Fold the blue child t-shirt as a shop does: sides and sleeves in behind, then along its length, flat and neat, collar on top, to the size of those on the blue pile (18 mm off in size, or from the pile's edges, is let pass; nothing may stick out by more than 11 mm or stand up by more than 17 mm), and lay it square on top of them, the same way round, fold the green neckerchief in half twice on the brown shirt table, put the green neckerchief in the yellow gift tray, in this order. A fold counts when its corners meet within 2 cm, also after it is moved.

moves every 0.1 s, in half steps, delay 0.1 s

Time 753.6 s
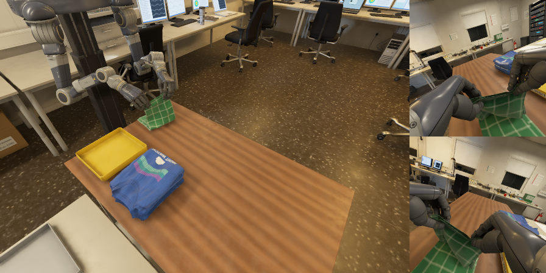C542 R426645465550587506567466434000t515539626i522550626m504550626r488545621l472549609e313646494 L444645483495587450433534566000t516458622i522444625m504444624r487448622l472446609e388646583

R480514521493500493500 L480514521491500493500
R481514519493500493500 L481512519493500493500
R481514517493500493500 L481514519495500493500
R483512516493500495500 L483514518495500495500
R486512514495500495500 L486514514495500495500
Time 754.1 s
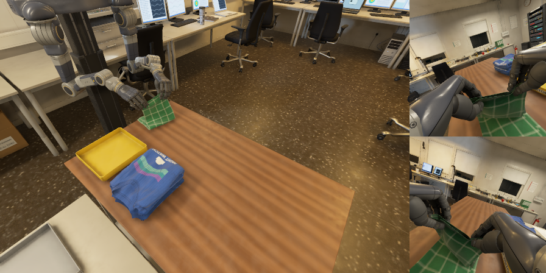C542 R421648470555583501565458437000t515539626i522550626m504550626r488545621l472549609e308645518 L439648488501583445436543564000t516458622i522444625m504444624r487448622l472446609e375646589

R486514512497502495500 L488514512497500495500
R488516512497502495500 L488516512496500497500
R488518512496500497500e489486541 L488516512496500497500
R488520512496500497500 L488518512497500495500
R488522512497500495500 L488520512497500495500
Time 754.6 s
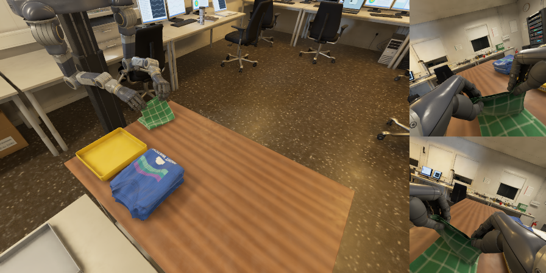C542 R418653473558581497563453438000t515539626i522550626m504550626r488545621l472549609e305641529 L436653491504581442437547562000t516458622i522444625m504444624r487448622l472446609e367645593

R488522512497500495500 L488522512496500497500
R486520510496500497500 L488522512496500497500
R488520510496500497500 L488520510496500497500
R490520511496500497500 L490518511496500497500
R491516509 L493516509496500497500
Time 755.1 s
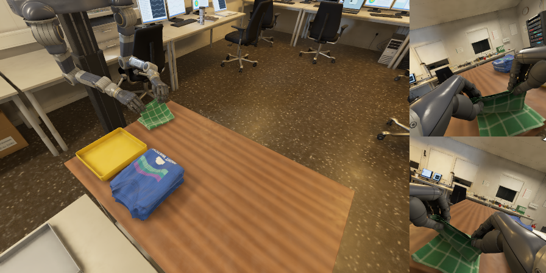C542 R415659476561579495561449440000t515539626i522550626m504550626r488545621l472549609e301639533 L433659494506579439439551560000t516458622i522444625m504444624r487448622l472446609e362643597

R491512507498500498500 L493514507
R493510505 L495510507498500498500
R495508503498500500500 L495506505
hold
hold
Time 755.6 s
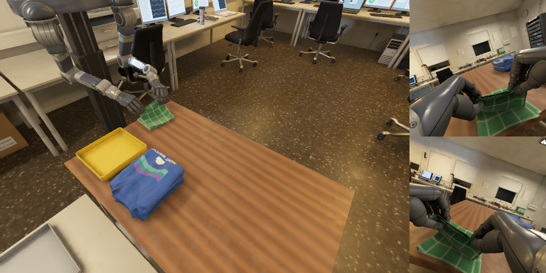C542 R414662478562578494561447440000t515539626i522550626m504550626r488545621l472549609e298638534 L432662495507578438440553559000t516458622i522444625m504444624r487448622l472446609e360642598

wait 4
R498498502
hold
hold
R498498500 L500496502
R500494498 L500494500
R503488496502500500500 L502488498502500502500
R506482491504500503500 L507480493504500503500
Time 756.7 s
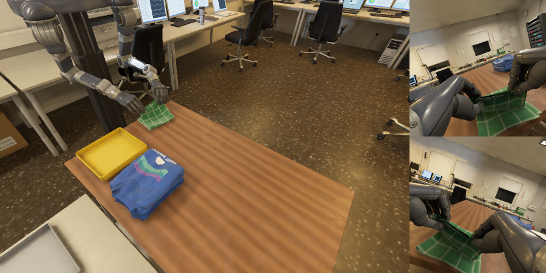C542 R415661477562578494561448440000t515539626i522550626m504550626r488545621l472549609e299638533 L432661495507578438439552560000t516458622i522444625m504444624r487448622l472446609e361642598

R508474487503500505500 L510474489503500505500
R512468486505500505500 L512468486505500505500
R515464484505500505500 L515464484507500505500
R517462482505500507500 L517462484507500507500
R517462482507500507500 L515464484507500507500
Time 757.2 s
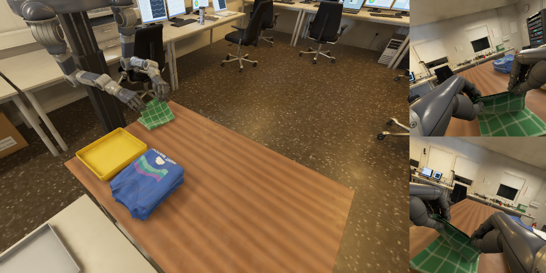C542 R418652473558582498563454438000t515539626i522550626m504550626r488545621l472549609e306642527 L436652491503582442437546562000t516458622i522444625m504444624r487448622l472446609e369645592

R515466482507500507500 L515466484507500505500
R513470484507500505500 L515468484505500505500
R513472484505500505500 L515470484505500507500
R515474484505500507500 L515474484507500507500
R515476484507500507500e509500368 L515474482507500505500
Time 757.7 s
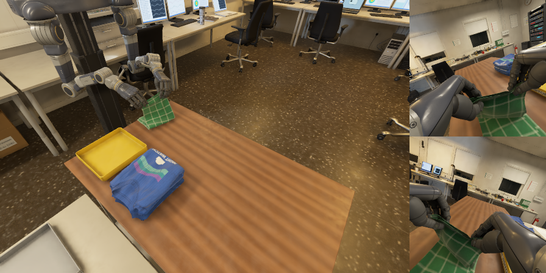C542 R423644469552585503566462435000t515539626i522550626m504550626r488545621l472549609e311646503 L441644487498585448434538565000t516458622i522444625m504444624r487448622l472446609e383647586

R515476482507500507500e516488375 L515474482505500505500
R515476480507500507500e523482392 L517474482505500507500
R517474482507500505500e529478409 L517474484507500507500
R517476482507500505500 L517476484507500507500e559488475
R517478482507500507500 L517478482507500507500
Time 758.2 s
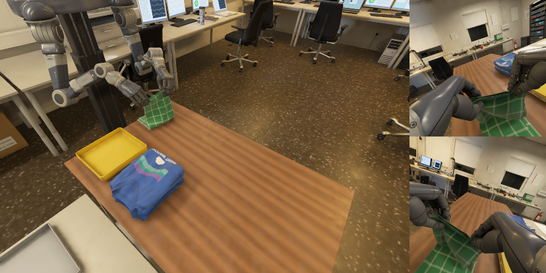C542 R427638464547588509568470433000t515539626i522550626m504550626r488545621l472549609e317642476 L445638481492588453432530567000t516458622i522444625m504444624r487448622l472446609e398645579

R517480484505500507500 L519480483507500505500
R515484482505500507500 L517484484505500505500
R515488484505500507500 L517488484505500507500
R515492484505500505500 L515492484505500507500
R515496484505500505500 L515496484505500505500
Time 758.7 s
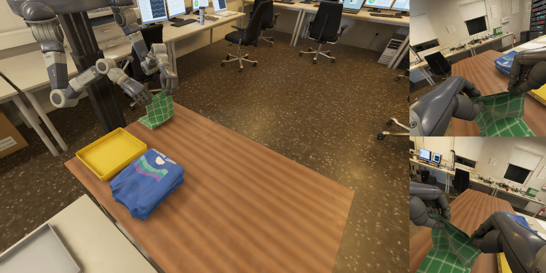C542 R432635459541590514569479431000t515539626i522550626m504550626r488545621l472549609e325635464 L450635477486590458430521568000t516458622i522444625m504444624r487448622l472446609e409641572

R515500484505500505500 L514500486505500505500
R515504482505500505500 L515504484505500505500
R515508484507500507500 L517508484507500505500
R517510482507500507500 L517508484507500505500
R517512482505500505500 L517510484505500507500
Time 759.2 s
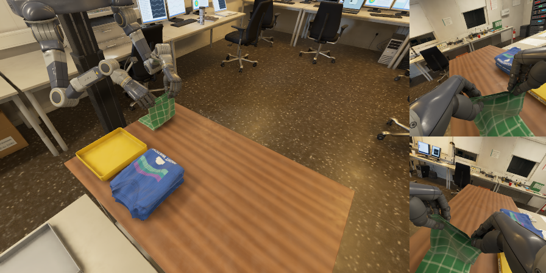C542 R437637454536591519571487430000t515539626i522550626m504550626r488545621l472549609e330631459 L455637472482591464429513569000t516458622i522444625m504444624r487448622l472446609e415637567

R515512484505500505500 L517512484505500507500
R513512484505500505500 L515512484505500505500
R512512486505500505500 L514512486504500503500
R512512488503500505500e512484486 L512512488503500505500
R510508489504500503500 L510508489503500505500
